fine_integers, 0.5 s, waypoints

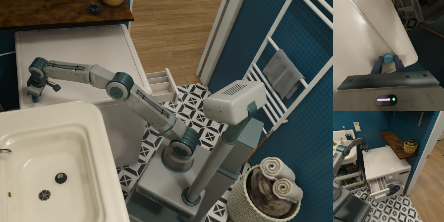R 792 115 867, 24 6 -97, -26 97 -1, 33. Camera 20 724 2016, 14 -60 -79, -89 -43 17
79164,11508,86669,-3789,28736,355,3278

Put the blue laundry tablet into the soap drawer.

75501,7755,92166,-2810,28984,312,3002
